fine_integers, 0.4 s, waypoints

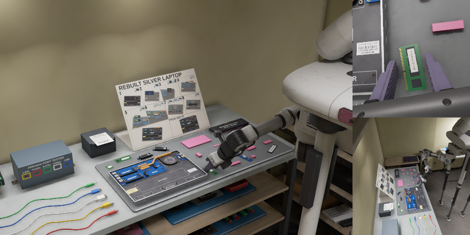R 652 65 22, 57 4 -82, 7 -100 -1, 42. Base. Camera -441 1024 962, 73 -52 -44, -59 -81 0
65203,6475,2167,-29698,-951,-9408,4154,0,0,0

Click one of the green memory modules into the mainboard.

65160,6502,2064,-29710,-948,-9415,0,-3,2,1
